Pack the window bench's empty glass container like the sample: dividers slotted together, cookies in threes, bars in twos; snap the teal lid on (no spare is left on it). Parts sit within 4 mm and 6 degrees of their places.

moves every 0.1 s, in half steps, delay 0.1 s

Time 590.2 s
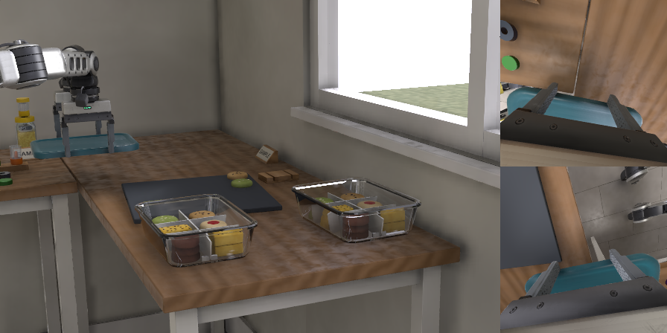C513 R402596705500600499406500467093e387535636 L384596756499600501594500533093e313543752

B508500487
B509500486
B510500485
B510500484
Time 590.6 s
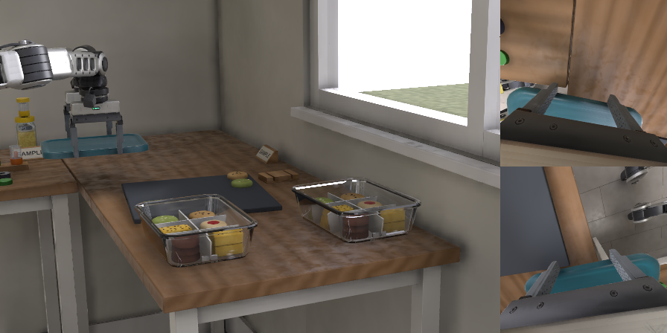C513 R408596703500600499404500471093e391535633 L393596754499600501596500529093e321543753

B510500483
B510500483
B510500484
B509500486
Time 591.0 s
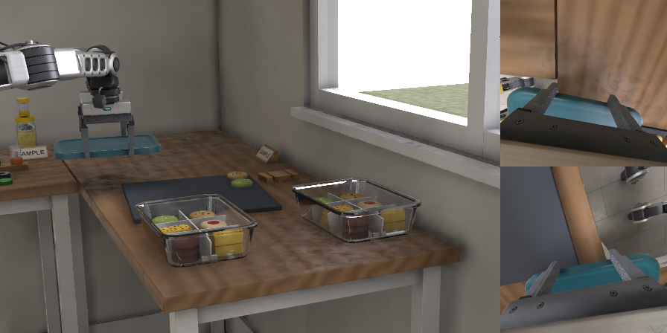C513 R416596699500600499403500476093e395535631 L403596751499600501597500524093e331543753

B508499487
B507499488
B506500490
B504500493
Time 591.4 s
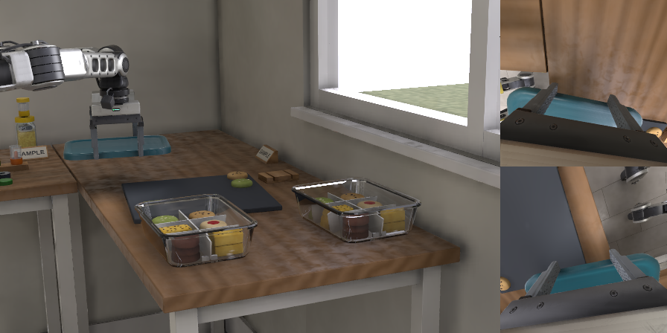C513 R421596695500600499402500480093e397535628 L410596748499600501598500520093e339543753

B503500496
B501500498
B503500494
B508500486
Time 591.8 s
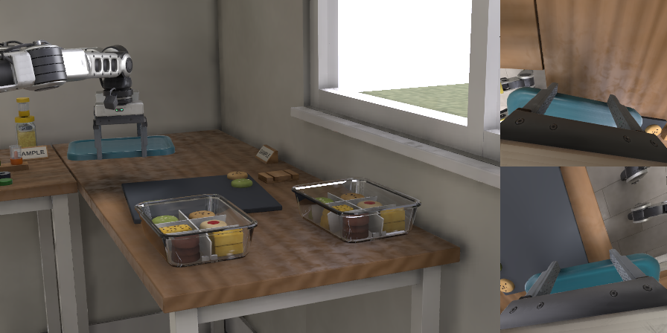C513 R423596694500600499402500481093e398535627 L412596747500600501598500519093e341543753

B516500475
L506500490 B523500463
R500498506 B529499453
L503498486 B534498445
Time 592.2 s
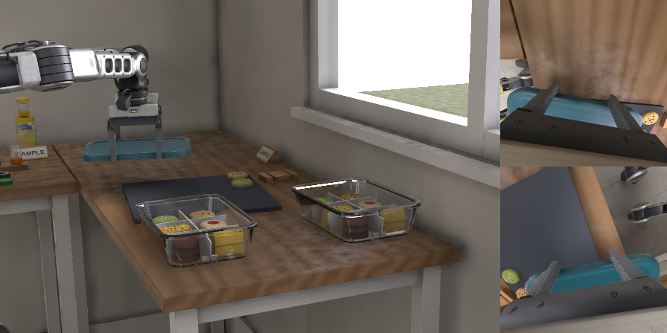C513 R437596685500600499400500491093e406535621 L433596738500600501600500509093e362543751

B539497437
R500498506 L503500488498502499500 B543497431
L503500488 B545497426
B547497423
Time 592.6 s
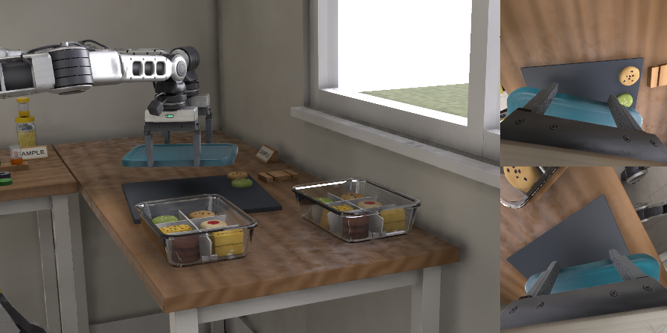C513 R463596661500600499401500512093e419535604 L469596714500600501599500488093e403543741

B548497421
B548497422
B547496424
B545496427
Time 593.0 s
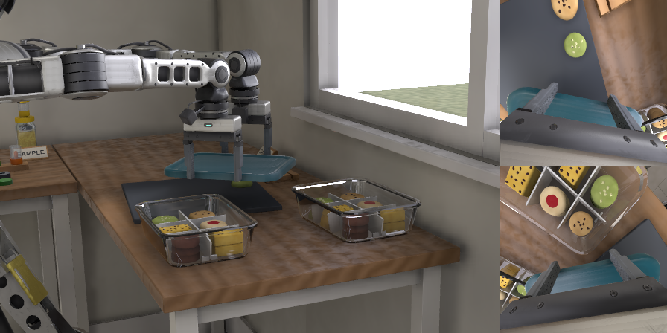C513 R485596628500600499406500535093e429535583 L504596678500600501594500465093e446543720

B542497431
B538498438
B533499446
B527499455
